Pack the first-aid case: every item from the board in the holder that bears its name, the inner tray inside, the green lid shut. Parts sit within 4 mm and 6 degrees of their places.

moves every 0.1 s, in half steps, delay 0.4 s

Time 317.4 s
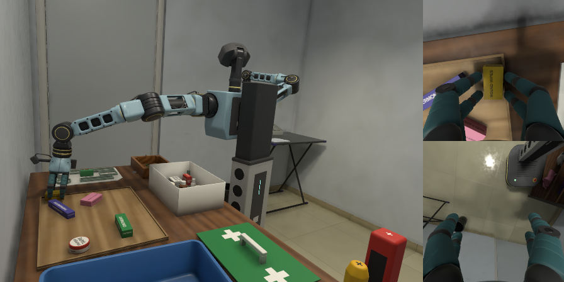C511 R557527707500600500431500427112t519434631i519566631m481566631r481434631e620483665 L368601476488599495461500592034t518525631i519475631m481474631r481526631e442521505

Lt500490496i500515495m500514495r500487495
Lt500484494i500524491m500522491r500479491
Lt500483493i500526489m500525489r500476490
L502494500i500525490m500524490
L502476500r500478491
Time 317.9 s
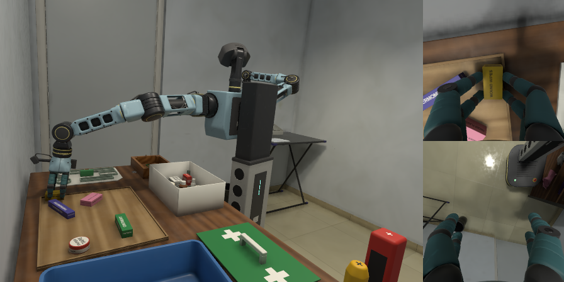C511 R557527707500600500431500427112t519434631i519566631m481566631r481434631e620483665 L368601476488599495461500592029t518521631i519476631m481477631r481522631e442521505

L501456506e517498488
L493448537500498500500
L485450574500496500500
L479460610500494500500
L473468633500492500500
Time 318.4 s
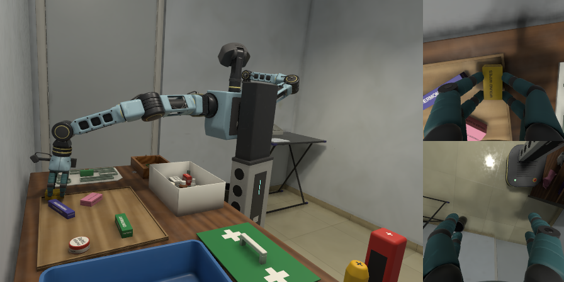C511 R557527707500600500431500427112t519434631i519566631m481566631r481434631e620483665 L368599476489599495461500592025t518519630i519478631m481479631r481520630e443521504

L470476645500492500500
L469482649500492500500
L469488649502492500500
L470492647502492500500
L470496645502492500500
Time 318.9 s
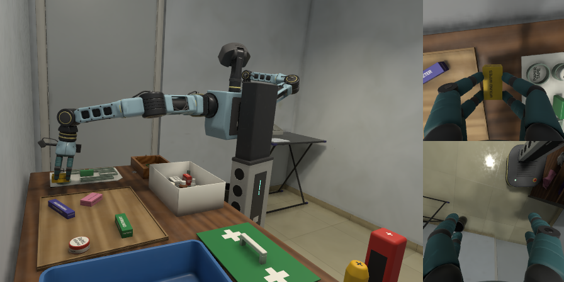C511 R557527707500600500431500427112t519434631i519566631m481566631r481434631e620483665 L364590496489599494458501591025t518519630i519478631m481479631r481520630e445519502

L471498641500492500500
L474504631500492500500
L477508616
L482516594502496500500
L487522573
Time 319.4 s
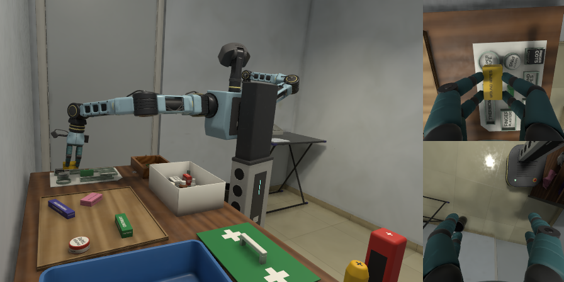C511 R557527707500600500431500427112t519434631i519566631m481566631r481434631e620483665 L357588528489599493452501588025t518519630i519478631m481479631r481520630e437519509

L494528544t500485495i500525490m500524490e479502528
L498528518
L501518504
L502508499
hold
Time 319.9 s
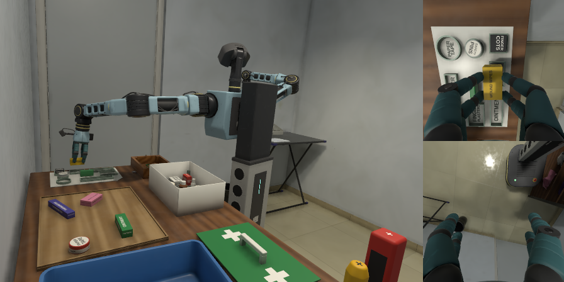C511 R557527707500600500431500427112t519434631i519566631m481566631r481434631e620483665 L352592550490599493449501586025t518519630i519478631m481479631r481520630e427522521

hold
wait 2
L502502499
L500506498498500500500
L500508498498502500500
L500508500
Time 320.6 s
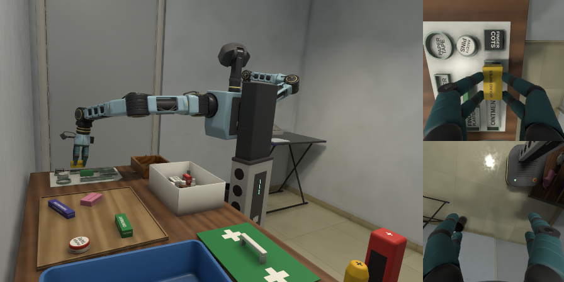C511 R557527707500600500431500427112t519434631i519566631m481566631r481434631e620483665 L352595551489599493449500586025t518519630i519478631m481479631r481521630e425522524

L500510500498502500500
L500510500
L502510499
L502510499
L502508499
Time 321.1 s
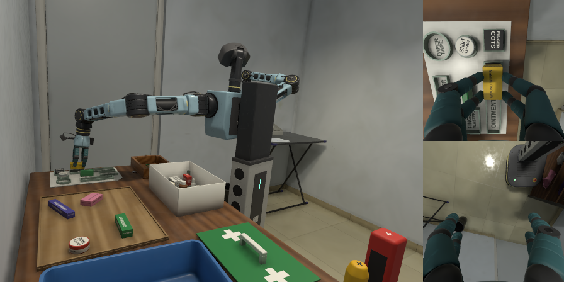C511 R557527707500600500431500427112t519434631i519566631m481566631r481434631e620483665 L352597551490599493450501586025t518519630i519478631m481479631r481521630e425523524

L502508500
L502508500
L502510500
L502510500
L502512499
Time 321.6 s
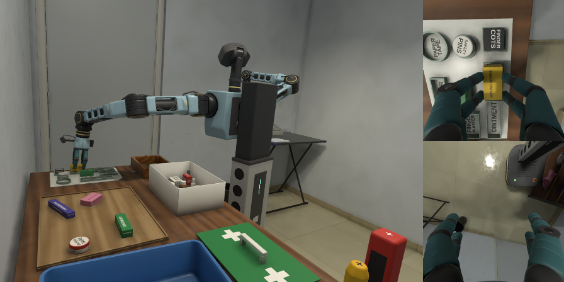C511 R557527707500600500431500427112t519434631i519566631m481566631r481434631e620483665 L352599551490599492450502586025t518519630i519478631m481479631r481521630e425523525

L502510499
L500508498
hold
hold
hold
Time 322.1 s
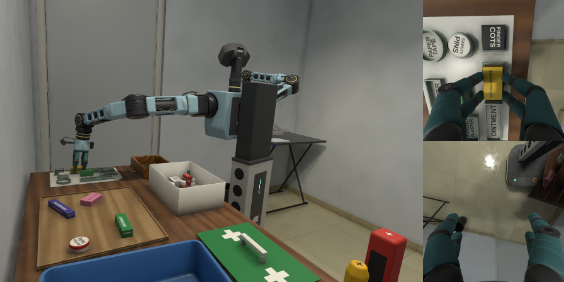C511 R557527707500600500431500427112t519434631i519566631m481566631r481434631e620483665 L352602551490599492450502586025t518519630i519478631m481479631r481521630e424524526

hold
L500500498
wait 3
Lt500491498i500516495m500515495r500486496
Lt500499499i500503499m500503499r500498499
Lt500502500i500498500m500498500r500502500
Lt500503500i500496500m500496500r500503500
hold
hold
L502492500t500501500i500501500r500501500
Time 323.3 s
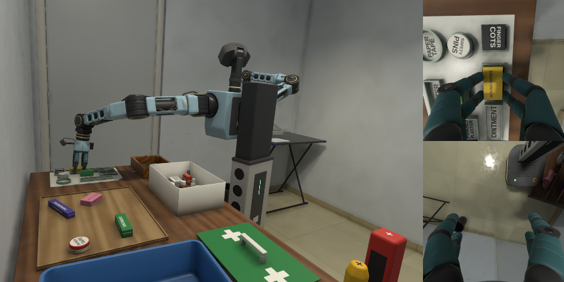C511 R557527707500600500431500427112t519434631i519566631m481566631r481434631e620483665 L352602551490599492450502586026t518520631i519477631m481478631r481521630e424524526

L502480500
L504464499t500510500i500493500m500492500r500510500
L508450494502496499500t500513500i500489500m500489500r500512500
L519444480505484497500
L538446453507466496500
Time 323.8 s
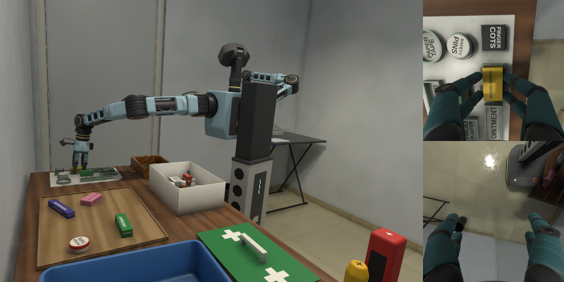C511 R557527707500600500431500427112t519434631i519566631m481566631r481434631e620483665 L351602551490599492450502586033t518523631i519474631m481474631r481524630e424524526

L553454432510448494500
L560466419510438492500
L562480420510438492500
L558494427510444492500
L549506438508452492500
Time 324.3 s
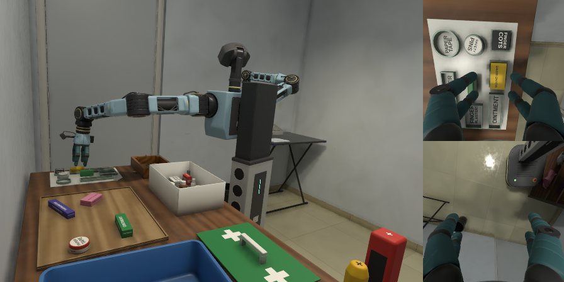C511 R557527707500600500431500427112t519434631i519566631m481566631r481434631e620483665 L354593548491599493443500582055t518536631i519465631m481465631r481535631e427522521

L540516450506462493500
L529518464503474495500
L518514477
hold
hold
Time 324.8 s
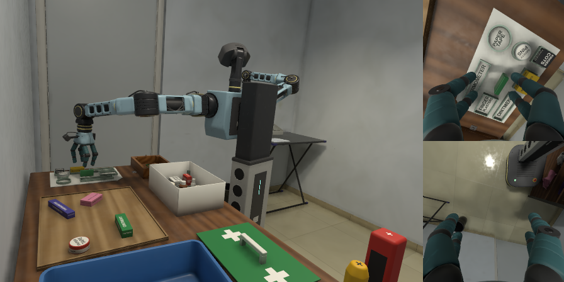C511 R557527707500600500431500427112t519434631i519566631m481566631r481434631e620483665 L366589532498600499414499551056t518536631i519464631m481464631r481536630e438519508

L502498500
hold
hold
B497501508
B491503524
B484506541
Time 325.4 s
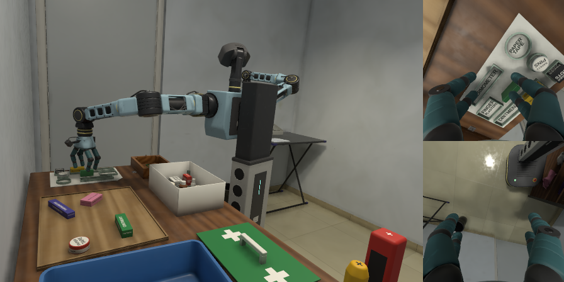C511 R557527707500600500431500427112t519434631i519566631m481566631r481434631e620483665 L370592527500600500409500541056t518536631i519464631m481464631r481536630e441519505

B479507553
B477508559
B478507556
B482506545
B489504529
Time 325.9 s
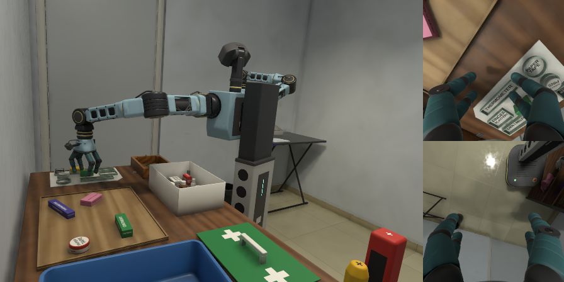C511 R549528704500600500438500421112t519434631i519566631m481566631r481434631e617483666 L379591508500600500405500532056t518536631i519464631m481464631r481536630e449519495

hold
hold
hold
hold
hold
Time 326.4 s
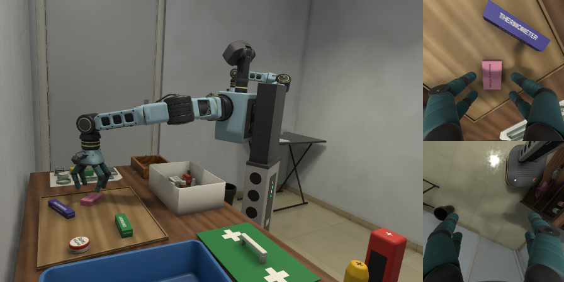C511 R536527695500600500452500412112t519434631i519566631m481566631r481434631e607483670 L400591474500600500401500516056t518536631i519464631m481464631r481536630e473519472

L507514496
L509532496
L509544496
L507544497
L505538497500498502500
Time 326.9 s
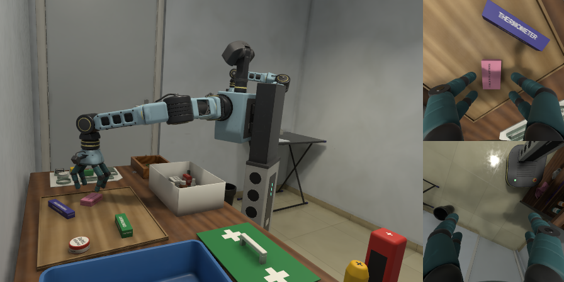C511 R535527695500600500452500412112t519434631i519566631m481566631r481434631e607483670 L399592475500600500401500517056t518536631i519464631m481464631r481536630e473519472

L502528499t500495500i500505500m500505500r500495500
L502516499
L502506500t500495500
Lt500495500i500505500m500505500r500495500
Lt500495500i500505500m500505500r500495500
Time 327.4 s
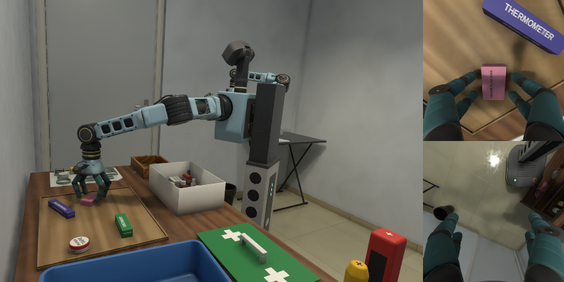C511 R535527695500600500452500413112t519434631i519566631m481566631r481434631e607483670 L400601474500600500401500516056t518536631i519464631m481464631r481536630e472519472

Lt500495500i500505500m500505500
Lt500495500i500505500m500505500r500496500
Lt501500500i500500501m500505500r500496500
Lt500497499i500505499m500505499r500495499
Lt500491498i500515496m500514496r500486497
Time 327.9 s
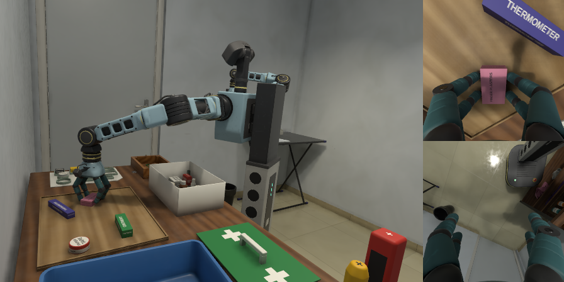C511 R535527695500600500452500413112t519434631i519566631m481566631r481434631e607483670 L400602474500600500401500516041t518528631i519471631m481471631r481529631e472519472

Lt500484496i500525492m500523493r500477493
Lt500484495i500525491m500524491r500476492
L502494500i500524492m500524492
L502476500
L501456506500502500500
L495446538500510500500
L489448573500518500500
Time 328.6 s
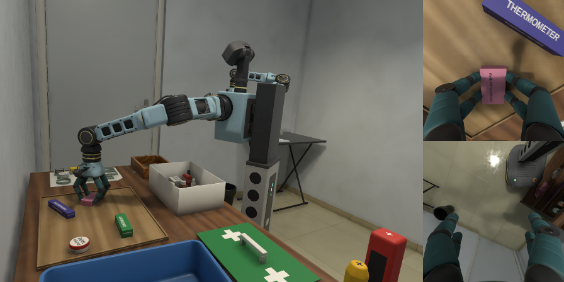C511 R535527695500600500452500413112t519434631i519566631m481566631r481434631e607483670 L400602474500600500401500516035t519525630i519474631m481474631r481526631e472519472

L481456609500530500500
L478464630500538498500
L475472644500546498500
L474476648500550500500
L474482648500554500500
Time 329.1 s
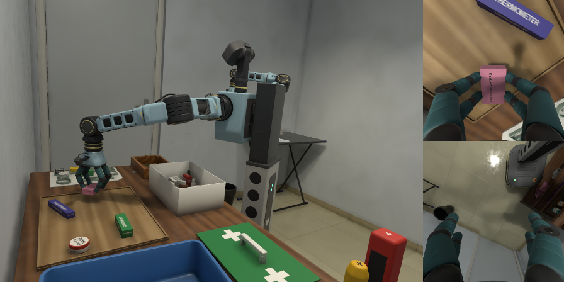C511 R536527695500600500452500413112t519434631i519566631m481566631r481434631e607483670 L399593482499600500403499523035t519525630i519474631m481474631r481526631e473519472

L476484648502554500500
L476490646502554500500
L475492642502550500500e429506566
L478498630500544500500
L482500615500536500500
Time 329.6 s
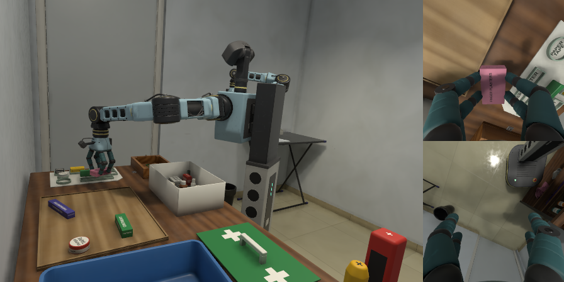C511 R535527696500600500452500412112t519434631i519566631m481566631r481434631e607483670 L393588513500600499417500556035t519525630i519474631m481474631r481526631e462520478

L486504597502528500500
L488508579501522502500
L490510559501516502500
L494510542
L498508524500506500500
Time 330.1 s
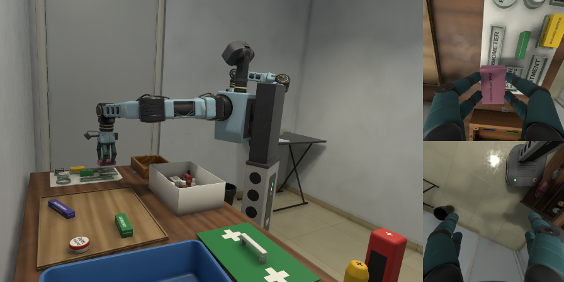C511 R535527696500600500452500413112t519434631i519566631m481566631r481434631e607483670 L387587542500600499440501580035t519525630i519474631m481474631r481526631e447522493

hold
hold
hold
hold
hold
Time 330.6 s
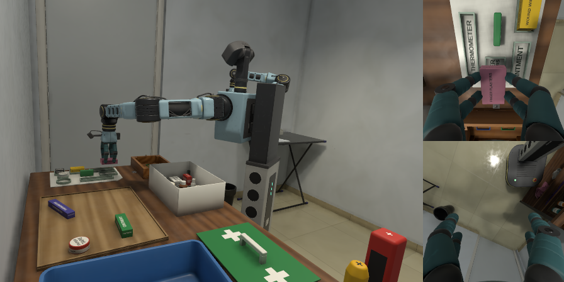C511 R535527696500600500452500413112t519434631i519566631m481566631r481434631e607483670 L385589553500600500448500586035t519525630i519474631m481474631r481526631e442524501

L500498498
L501498496
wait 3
L500514502
L495530503
L495540505500502500500
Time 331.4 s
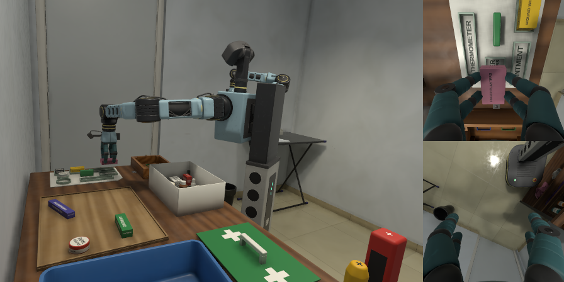C511 R535527696500600500452500413112t519434631i519566631m481566631r481434631e607483670 L385589552500600500449500586035t519525630i519474631m481474631r481526631e441524501

L495542503
L498536501
L500526500
L502514499
hold
hold
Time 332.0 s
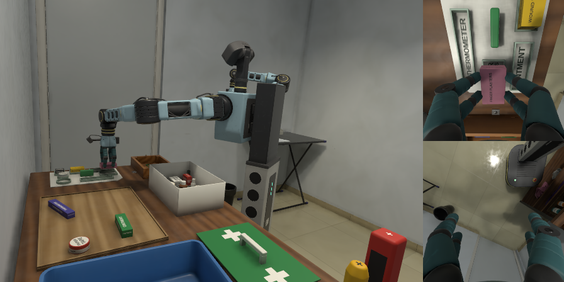C511 R535527696500600500452500413112t519434631i519566631m481566631r481434631e607483670 L384595553501600499449501586035t519525630i519473631m481474631r481526631e441526503

hold
L502500500
L502504500
L502506500
L502508499
L502510499
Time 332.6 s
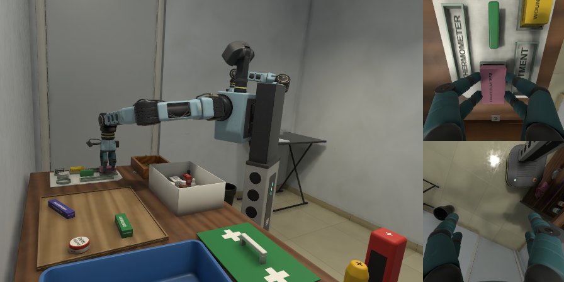C511 R535527696500600500452500413112t519434631i519566631m481566631r481434631e607483670 L384599553500600500449500586035t519525630i519473631m481474631r481526631e440527504

L502510499
L502512500
L502512500
L502512500
L502508499
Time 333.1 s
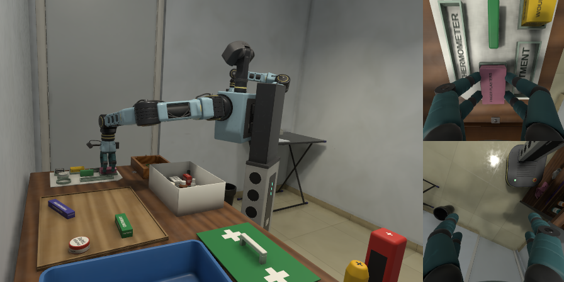C511 R535527696500600500452500413112t519434631i519566631m481566631r481434631e607483670 L384601553500600500449500586035t519525630i519474631m481474631r481526631e440528504

L502504499500500502500
hold
L500504498
hold
hold
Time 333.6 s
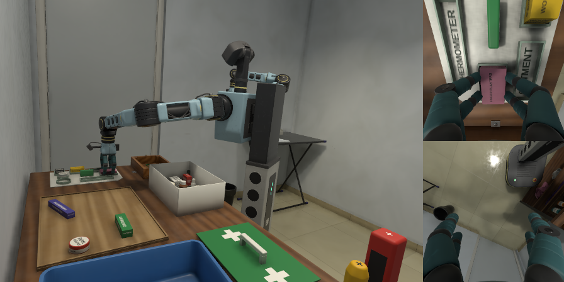C511 R536527696500600500452500413112t519434631i519566631m481566631r481434631e607483670 L384603553500600500449500586035t519525630i519474631m481474631r481526631e440528505

L500500498
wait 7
Lt500487496i501523492m501522492r501478492
Lt500494498i500511497m500511497r500489497
Lt500501500i500499500m500499500r500501500
Lt500502500i500497500m500498500r500502500
Lt500503500i500497500m500497500r500503500
L502498499i500498500m500498500
hold
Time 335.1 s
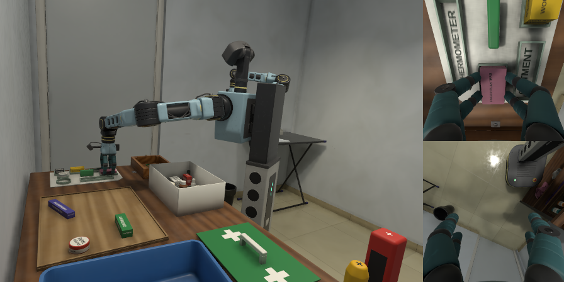C511 R536527696500600500452500413112t519434631i519566631m481566631r481434631e607483670 L384603553500600499449500586036t519526630i519473631m481474631r481526631e440528505

L502486500m500499500
L500470500t500500501i500501501m500500501r500500501
L501450486500502500500t500498501i500504500m500503500r500497500
L502438466500508500500t500493499i500512498m500512498r500488498
L503442427500518500500t500497499i500506499m500506499r500494499
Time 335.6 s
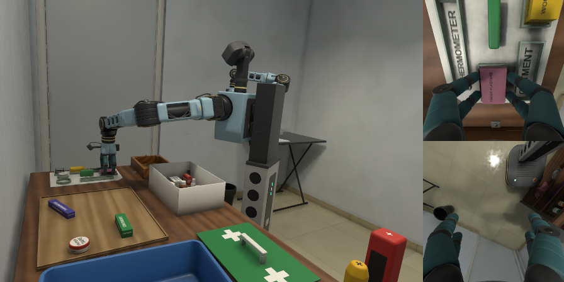C511 R535527696500600500452500413112t519434631i519566631m481566631r481434631e607483670 L384603553500600499449500586043t519529630i519470631m481471631r481529631e440528505

L502456385498532500500t500501500i500499500m500499500r500501500
L501474354498542500500t500503501m500495501r500505501
L500484340496552499500
L501490336496558501500
L503494336496562501500
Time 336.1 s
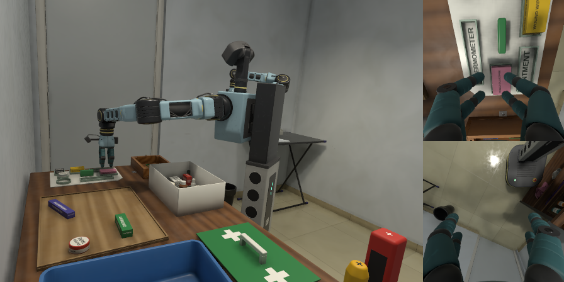C511 R535527696500600500452500413112t519434631i519566631m481566631r481434631e607483670 L384592546499600499455500590031t519525630i519478630m481478630r481522630e443525500

L504498335496564501500
L504500335494564501500
L501504336494564501500
L503506336494562499500
L501508344494558499500
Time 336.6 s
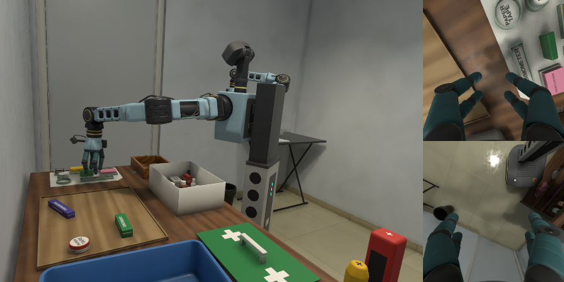C511 R535527696500600500452500413112t519434631i519566631m481566631r481434631e607483670 L384590511498600498495502600038t519528631i519473631m481473631r481527631e454522485

L503510353496550501500
L503512373496542501500
L503514392496534501500
L501514416496524501500
L500514438496516501500
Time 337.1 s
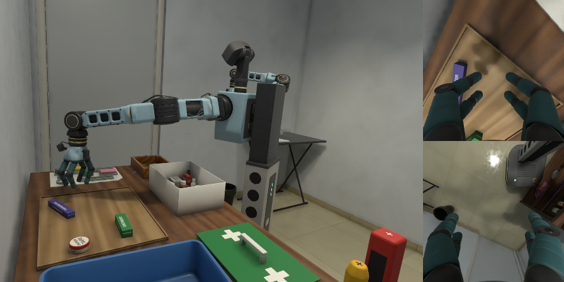C511 R535527695500600500452500412112t519434631i519566631m481566631r481434631e607483670 L384591476497600496540505592038t519528631i519473631m481473631r481527631e461521479

L500510463498510501500
L500506482
hold
hold
hold
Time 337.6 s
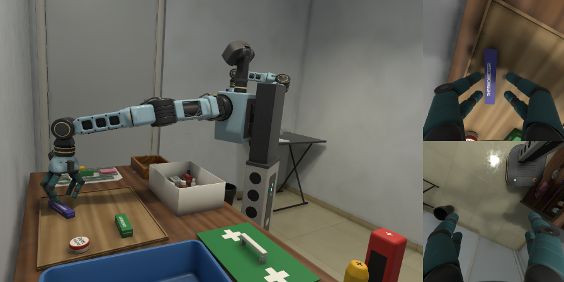C511 R535527695500600500452500412112t519434631i519566631m481566631r481434631e607483670 L384594455496600495558506581038t519528631i519473631m481473631r481527631e458523481

hold
hold
hold
L503498503
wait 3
L500514498
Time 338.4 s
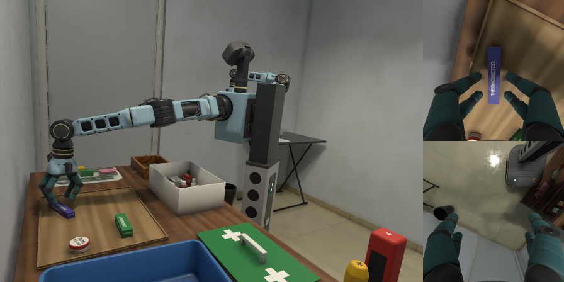C511 R535527695500600500452500413112t519434631i519566631m481566631r481434631e607483670 L384595454496600495559507580038t519528631i519473631m481473631r481527631e457524482

L500532498498500500500
L500538498
L502534500t500495500i500504500m500505500r500496500
L502520499
L502508500t500495500i500504500r500496500
Lt500495500i500504500m500505500r500496500
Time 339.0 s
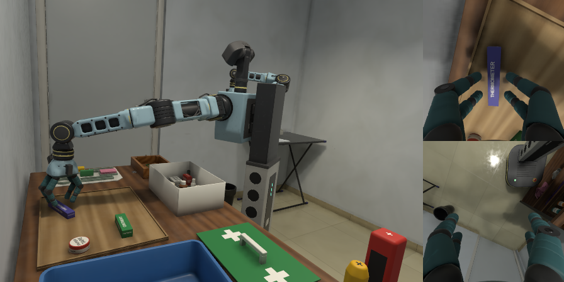C511 R535527695500600500452500413112t519434631i519566631m481566631r481434631e607483670 L384597453496600495559507580038t519528631i519473631m481473631r481527631e456525483

Lt500495500i500504500m500504500r500496500
Lt500495500i500504500m500504500r500496500
Lt500495500i500504500m500504500r500496500
Lt500495500i500504500m500504500r500496500
Lt500501500i500499500m500499500r500496500
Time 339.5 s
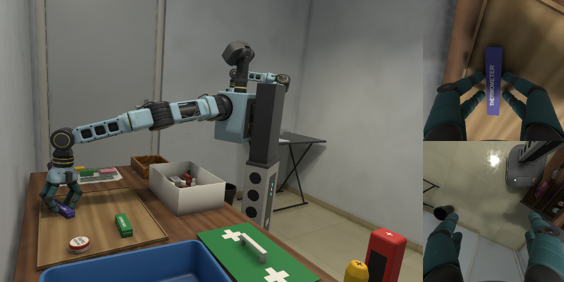C511 R535527695500600500452500413112t519434631i519566631m481566631r481434631e607483670 L384602453496600494559507580029t519522631i519477631m481478631r481523631e455527485

Lt500497499i500504499m500504499r500496499
Lt500491496i500514495m500514495r500488495
Lt500484493i500523490m500523490r500480491
L502494500t500484493i500525489m500525489r500478490
L502476500i500524490
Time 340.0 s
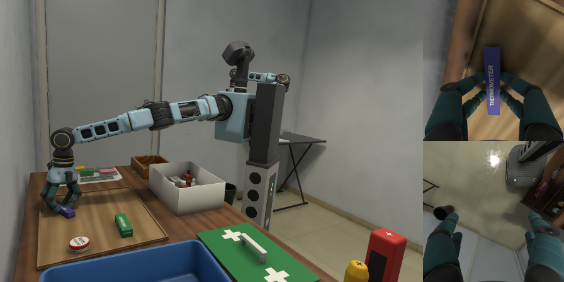C511 R535527695500600500452500413112t519434631i519566631m481566631r481434631e607483670 L384602453496600494559507580021t519517632i519480631m481481631r481519631e455527485

L503456507i500523490
L501448539502488500500
L499454576504476501500
L497464612506460501500
L495474634506446501500
